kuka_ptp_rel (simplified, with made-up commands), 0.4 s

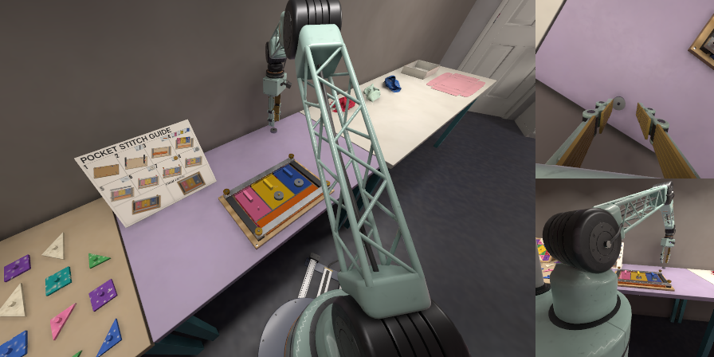R joints 4 59 56 0 66 125, 1044 -78 94, -3 0 -100, -77 63 2, 58. Torso joints 37. Base. Head -13 48. Camera 57 192 705, 66 -15 -74, -23 -97 0

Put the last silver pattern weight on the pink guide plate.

PTP_REL {A1 0.08, A2 1.91, A3 -2.63, A4 0.00, A5 0.73, A6 -0.08}
